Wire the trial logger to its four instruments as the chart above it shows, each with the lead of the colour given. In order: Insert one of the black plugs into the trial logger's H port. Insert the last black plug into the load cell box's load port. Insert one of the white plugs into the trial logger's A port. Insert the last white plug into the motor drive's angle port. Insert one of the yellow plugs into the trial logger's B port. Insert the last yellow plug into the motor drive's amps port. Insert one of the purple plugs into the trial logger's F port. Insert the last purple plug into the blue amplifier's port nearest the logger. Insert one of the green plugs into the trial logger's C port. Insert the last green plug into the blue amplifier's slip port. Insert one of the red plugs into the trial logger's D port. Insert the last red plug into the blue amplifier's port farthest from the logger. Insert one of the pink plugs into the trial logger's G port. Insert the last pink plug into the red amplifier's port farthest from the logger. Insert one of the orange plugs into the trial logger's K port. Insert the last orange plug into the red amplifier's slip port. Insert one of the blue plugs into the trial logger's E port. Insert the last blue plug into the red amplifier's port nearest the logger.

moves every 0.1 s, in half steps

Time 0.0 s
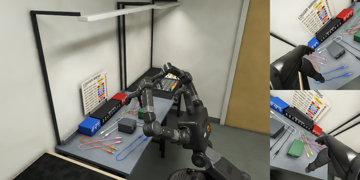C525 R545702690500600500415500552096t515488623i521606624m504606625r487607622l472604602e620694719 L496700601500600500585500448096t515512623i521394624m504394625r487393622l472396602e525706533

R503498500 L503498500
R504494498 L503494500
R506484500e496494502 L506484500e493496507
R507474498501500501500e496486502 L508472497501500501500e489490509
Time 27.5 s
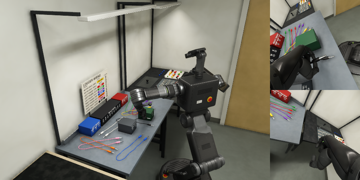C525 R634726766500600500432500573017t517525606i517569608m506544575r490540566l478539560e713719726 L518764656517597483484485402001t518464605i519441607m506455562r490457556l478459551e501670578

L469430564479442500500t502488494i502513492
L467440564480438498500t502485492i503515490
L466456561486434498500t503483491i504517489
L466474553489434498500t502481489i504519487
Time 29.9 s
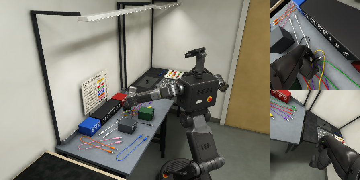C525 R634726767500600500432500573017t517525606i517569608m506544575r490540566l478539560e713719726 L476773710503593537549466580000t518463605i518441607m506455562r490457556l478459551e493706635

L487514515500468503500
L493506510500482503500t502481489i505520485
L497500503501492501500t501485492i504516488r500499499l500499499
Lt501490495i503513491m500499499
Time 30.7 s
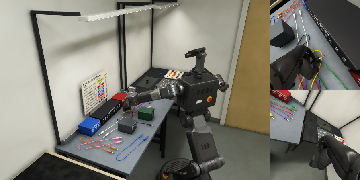C525 R634726767500600500432500573017t517525606i517569608m506544575r490540566l478539560e713719726 L474775712498593538539466585001t518464605i518441607m506455562r490456555l478458550e495708640

hold
hold
L501496496
hold
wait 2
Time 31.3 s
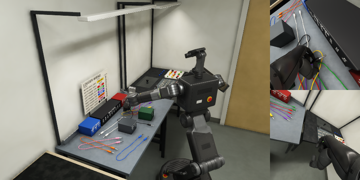C525 R634726767500600500432500573017t517525606i517569608m506544575r490540566l478539560e713719726 L474775712498593538539466585001t518464605i518441607m506455562r490456555l478458551e495708640

L496502502
L492504503
L488506505
L488506505
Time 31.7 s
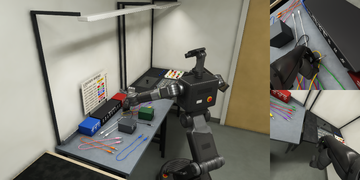C525 R634726767500600500432500573017t517525606i517569608m506544575r490540566l478539560e713719726 L472776713498593538540466585001t518464605i518441607m506455562r490456555l478458551e495709641

L488506505
L489504503
hold
hold
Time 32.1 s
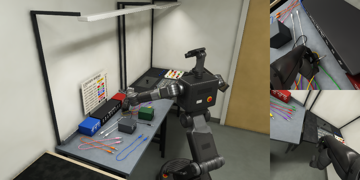C525 R634726767500600500432500573017t517525606i517569608m506544575r490540566l478539560e713719726 L470777714498593537539466585001t518464605i518441607m506455562r490456555l478458551e496709642

hold
L493498502502500504500
L485498508503500506500
L481496510503500508500
L481496510503500508500
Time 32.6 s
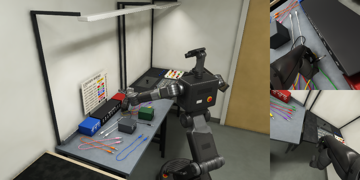C525 R634726767500600500432500573017t517525606i517569608m506544575r490540566l478539560e713719726 L467777715495592539541466585001t518464605i518441607m506455562r490456555l478458551e496709643

L483498507
L488498505
L488496505
L488496505
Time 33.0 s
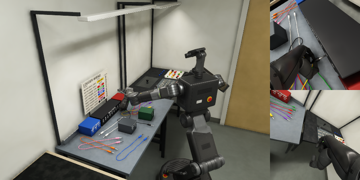C525 R634726767500600500432500573017t517525606i517569608m506544575r490540566l478539560e713719726 L464777717493592540541467585001t518464605i518441607m506455562r490456555l478458551e496709645

hold
hold
hold
L500498497
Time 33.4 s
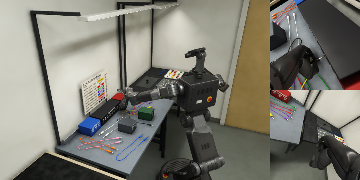C525 R634726767500600500432500573017t517525606i517569608m506544575r490540566l478539560e713719726 L463777717493592540541467585001t518464605i518441607m506455562r490456555l478458551e497709646

Lt501492498i503511492r500501501
L499498499
L496498502
L493496507t500489495i498513491
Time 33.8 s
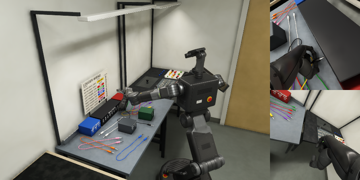C525 R634726767500600500432500573017t517525606i517569608m506544575r490540566l478539560e713719726 L462778717493592539541467585002t518465607i524442607m506455562r490457556l478458551e497709646

L488494511t501486492i498514489
L484492512t502483491i498516488
L479492514t504482490i499518486
L477496511t506480489i504520484
